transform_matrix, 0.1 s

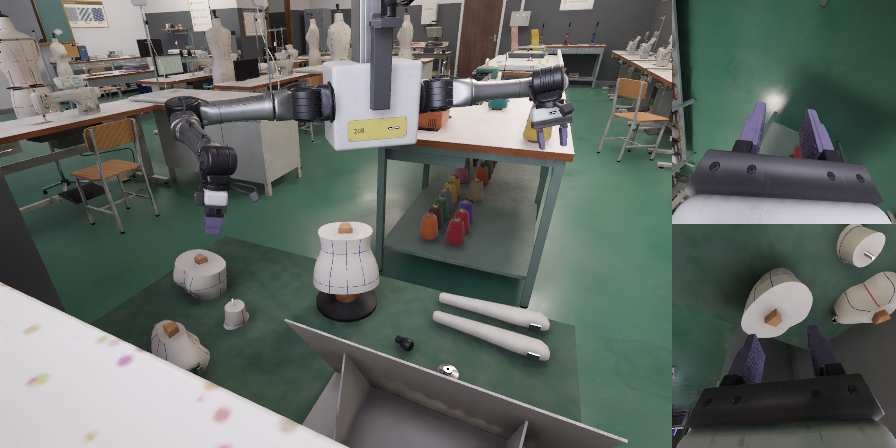R 387 -547 195, 9 -24 -97, 99 14 6, 55. L 403 422 334, 25 13 -96, -44 -86 -24, 43. Base. Camera 1317 -409 647, -87 18 -46, 22 98 -3
right matrix: -0.123 0.988 0.093 0.387 0.961 0.142 -0.239 -0.547 -0.249 0.060 -0.967 0.195; gripper: 0.055
left matrix: 0.859 -0.445 0.253 0.403 -0.486 -0.864 0.131 0.422 0.160 -0.235 -0.959 0.334; gripper: 0.043
base: 0.000 0.000 0.000

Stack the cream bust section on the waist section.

right matrix: -0.332 0.937 0.112 0.372 0.891 0.351 -0.288 -0.578 -0.309 0.004 -0.951 0.165
left matrix: 0.859 -0.446 0.251 0.403 -0.487 -0.863 0.132 0.422 0.158 -0.235 -0.959 0.334
